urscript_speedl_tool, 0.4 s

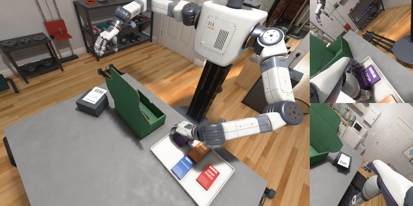R -235 443 788, -15 97 -21, -57 -26 -78, 96, tips 15 -12 123, 21 106 124, 4 106 125, -13 107 122, -28 104 102. L 189 636 372, -1 100 1, 59 2 -81, 70, tips 15 -4 124, 21 -89 126, 4 -88 126, -13 -90 122, -27 -91 108. Base. Camera 655, 6 73 68, 100 -8 0

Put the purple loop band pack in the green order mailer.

speedl(in_tool([0.000, 0.000, 0.000, 0.00, 0.00, 0.00]), a=5) # right
rq_move(0) # right
set_thumb([0.000, 0.000, 0.000]) # right
set_index([0.000, 0.000, 0.000]) # right
set_middle([0.000, 0.000, 0.000]) # right
set_ring([0.000, 0.000, 0.000]) # right
set_little([0.000, 0.000, 0.000]) # right
speedl(in_tool([0.000, 0.000, 0.001, 0.00, 0.00, 0.00]), a=5) # left
rq_move(129) # left
set_thumb([0.001, -0.032, 0.000]) # left
set_index([0.000, 0.027, 0.000]) # left
set_middle([0.001, 0.036, 0.000]) # left
set_ring([0.000, 0.031, 0.000]) # left
set_little([0.000, 0.032, 0.002]) # left
set_base([0.000, 0.000, 0.000])
